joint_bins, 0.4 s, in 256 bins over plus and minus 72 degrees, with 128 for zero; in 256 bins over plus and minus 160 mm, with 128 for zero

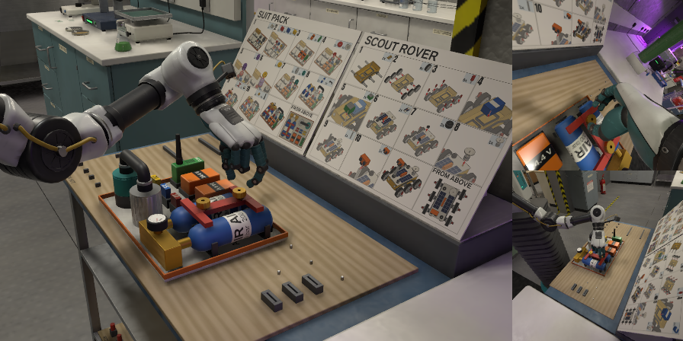R joints 39 6 61 -33 -99 86, 541 -394 104, 0 0 -100, -9 -100 0, 32, tips 15 23 125, 24 70 125, 7 70 125, -10 40 66, -22 40 59. Torso joints 445. Base. Camera -265 -833 535, 81 41 -42, 45 -89 0

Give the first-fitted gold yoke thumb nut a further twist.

111 132 162 141 140 83 87 128 128 128 128 128 128 128 128 128 128 128 128 128 128 128 128 128 128 128
